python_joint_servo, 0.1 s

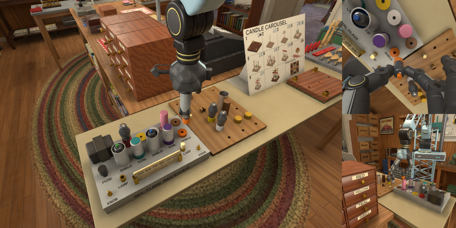R joints 3 29 -14 115 9 35 42, 629 -155 160, 1 -3 -100, 43 -90 3, 17, tips 0 -21 174, 30 97 176, 0 19 177, -30 105 172. Torso joints 506. Camera 398 239 560, 44 -59 -68, -82 -58 -3
arm.servo_j([0.051, 0.512, -0.249, 2.010, 0.165, 0.618, 0.727])
arm.gripper.move(0.017)
arm.move_thumb(0.000, -0.021, 0.174)
arm.move_index(0.030, 0.097, 0.176)
arm.move_middle(0.000, 0.019, 0.177)
arm.move_ring(-0.030, 0.105, 0.172)
torso.move(0.506)

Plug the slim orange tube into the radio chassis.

arm.servo_j([0.038, 0.548, -0.235, 2.011, 0.183, 0.581, 0.741])
arm.gripper.move(0.002)
arm.move_thumb(0.000, 0.013, 0.157)
arm.move_middle(0.000, -0.032, 0.143)
arm.move_ring(-0.030, 0.109, 0.170)
